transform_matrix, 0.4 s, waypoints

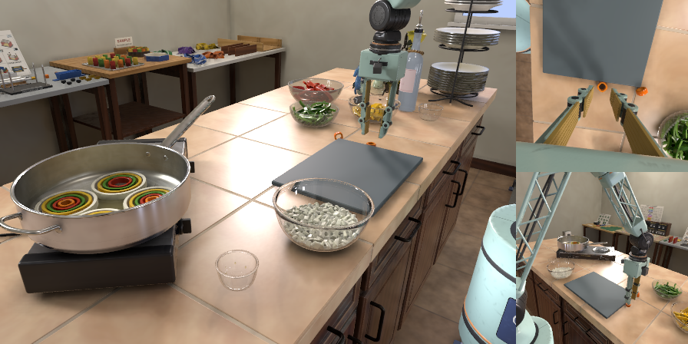R -213 -531 64, 0 0 -100, 2 -100 0, 44. Base. Camera 1004 -106 493, -73 -53 -43, -59 81 0
matrix: 1.000 0.016 0.002 -0.213 0.016 -1.000 -0.002 -0.531 0.002 0.002 -1.000 0.064; gripper: 0.044
base: 0.000 0.000 0.000

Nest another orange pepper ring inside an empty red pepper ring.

matrix: 1.000 0.015 0.001 -0.214 0.015 -1.000 -0.003 -0.531 0.001 0.003 -1.000 0.034
